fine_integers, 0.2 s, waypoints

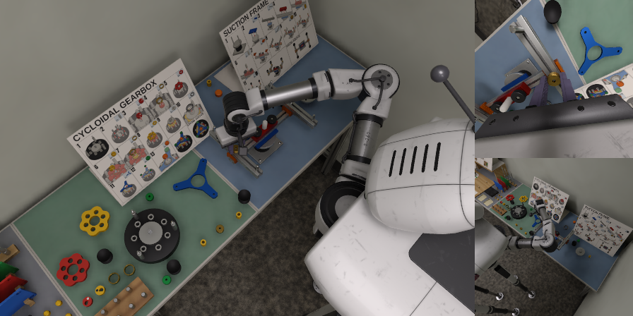R 622 -31 154, 0 0 -100, 33 94 0, 25. Base. Camera 218 385 1227, 31 -33 -89, -71 -71 1
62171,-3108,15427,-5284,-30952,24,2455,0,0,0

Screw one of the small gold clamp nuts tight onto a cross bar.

62313,-3249,15427,-12989,-28583,17,31,11,38,-1
